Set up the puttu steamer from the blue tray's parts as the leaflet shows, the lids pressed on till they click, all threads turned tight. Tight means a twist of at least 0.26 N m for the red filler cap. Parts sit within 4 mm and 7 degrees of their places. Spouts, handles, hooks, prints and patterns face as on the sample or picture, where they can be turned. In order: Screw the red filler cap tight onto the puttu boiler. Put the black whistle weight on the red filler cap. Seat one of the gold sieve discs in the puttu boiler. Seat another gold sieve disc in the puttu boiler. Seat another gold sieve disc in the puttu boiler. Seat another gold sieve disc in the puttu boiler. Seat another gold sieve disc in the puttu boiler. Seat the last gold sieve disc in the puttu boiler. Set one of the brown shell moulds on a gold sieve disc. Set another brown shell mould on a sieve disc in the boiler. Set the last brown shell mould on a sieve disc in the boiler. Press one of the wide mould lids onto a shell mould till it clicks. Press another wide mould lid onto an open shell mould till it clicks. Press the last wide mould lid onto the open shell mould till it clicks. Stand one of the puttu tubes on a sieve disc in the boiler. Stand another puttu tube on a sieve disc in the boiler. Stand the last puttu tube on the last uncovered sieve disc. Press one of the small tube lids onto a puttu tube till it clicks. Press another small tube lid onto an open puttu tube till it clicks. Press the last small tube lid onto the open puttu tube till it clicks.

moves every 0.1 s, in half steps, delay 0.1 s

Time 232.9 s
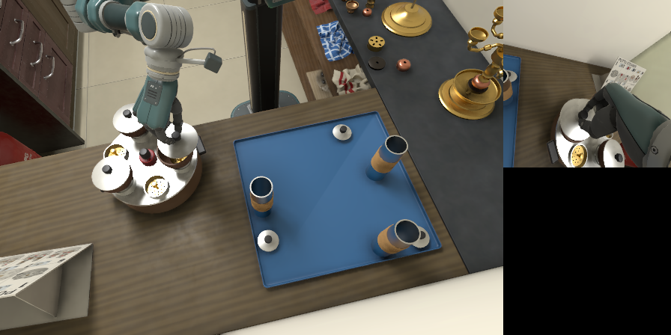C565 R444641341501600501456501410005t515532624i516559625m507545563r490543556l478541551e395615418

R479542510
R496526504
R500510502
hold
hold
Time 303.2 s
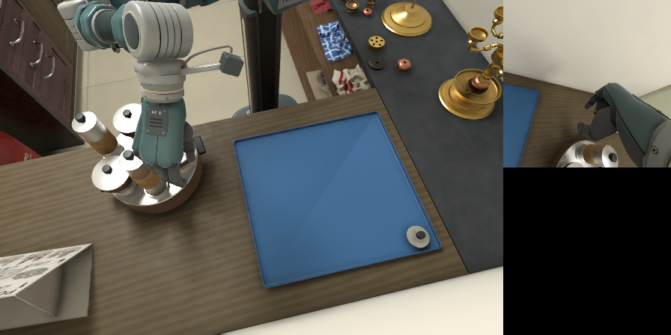C565 R469619307504600499481499402019t515523624i515570625m506544574r490540566l479540559e414600384

R625550491498490496500
R625548489498490496500
R625552489500490496500
R625552489500490496500
R625550491498490494500
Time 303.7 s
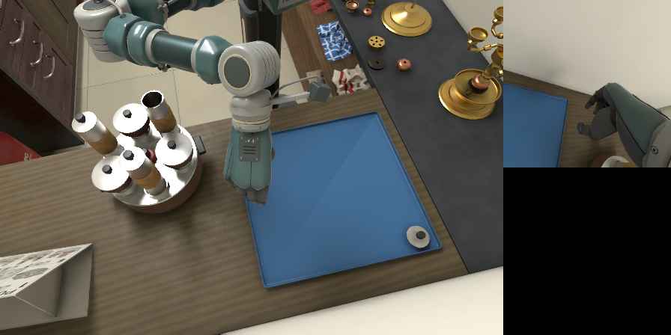C565 R503633304507600499490500401019t515523624i515570625m506544574r490540566l479540559e430595371

R625548491498490494500
R623550491498488496500e585500456
R625550489498488496500e591502461
R625550489498490496500
R623550489500490496500
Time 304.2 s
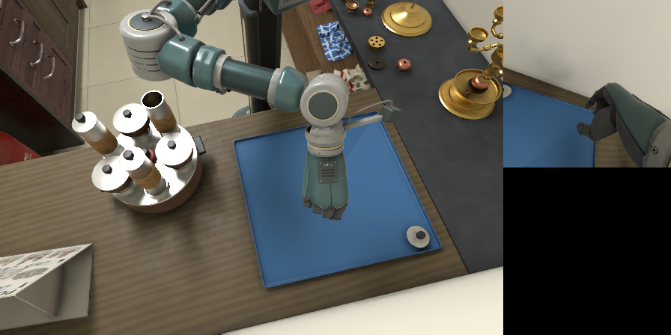C565 R536647300511599500500500400019t515523624i515570625m506544574r490540566l479540559e454596360

R623550489500490494500
R625550489498490494500
R625550489498490496500
R623550489498490496500
R621556489498492496500
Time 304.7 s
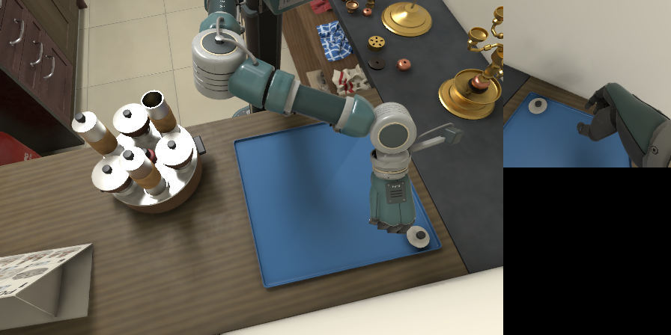C565 R566659297514599502508501400019t515523624i515570625m506544574r490540566l479540559e477602355

R615564490498492496500
R597574491500492498500
R573580493500494498500
R542570495498496498500
R518552497
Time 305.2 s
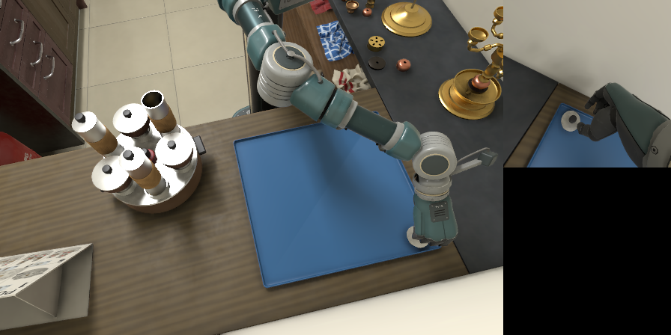C565 R592679295516599504515502401019t515523624i515570625m506544574r490540566l479540559e507615360

R502528498498498498500
R500512502
R498502502
hold
hold
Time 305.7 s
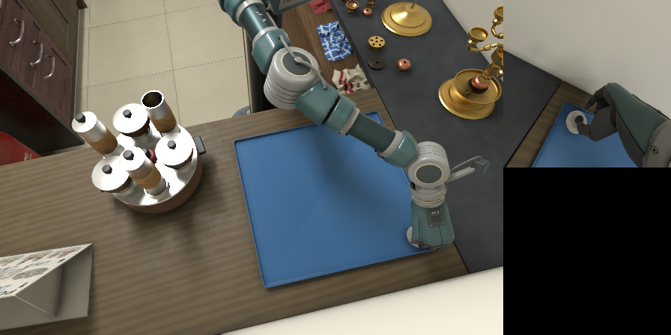C565 R593684294517598503516501401019t515523624i515570625m506544574r490540566l479540559e511621362

hold
R500510504
R498524504
R498530506
R498526506500502502500
R500520504
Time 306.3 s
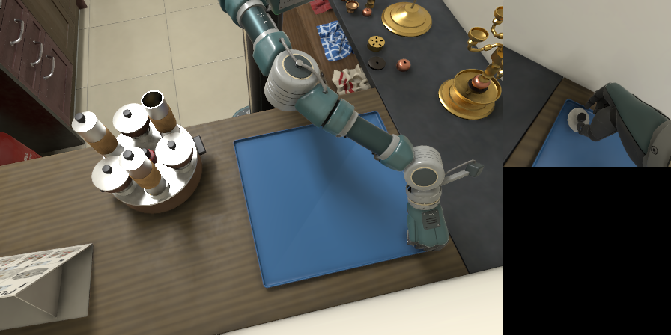C565 R592690294517599503516501401019t515523624i515570625m506544574r490540566l479540559e512624362

R500516504
R500510504
hold
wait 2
R500498504t500505500i500495500
R500500504
